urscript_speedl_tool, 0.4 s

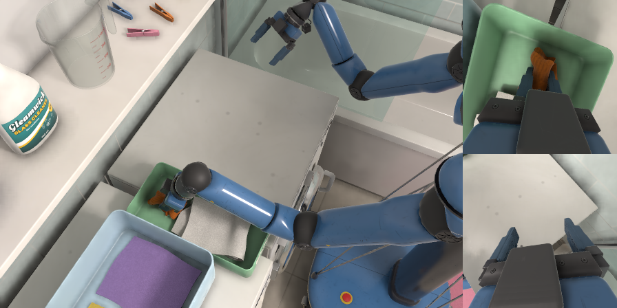R 104 996 1019, -64 71 -29, -56 -17 81, 94. L -188 1114 537, -45 88 14, 29 0 96, 28. Base. Camera 1995, 0 85 53, 100 0 0

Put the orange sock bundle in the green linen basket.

speedl(in_tool([0.000, 0.000, 0.000, 0.00, 0.00, 0.00]), a=5) # right
rq_move(0) # right
speedl(in_tool([0.004, 0.000, -0.008, 0.00, 0.00, 0.00]), a=5) # left
rq_move(50) # left
set_base([0.000, 0.000, 0.000])
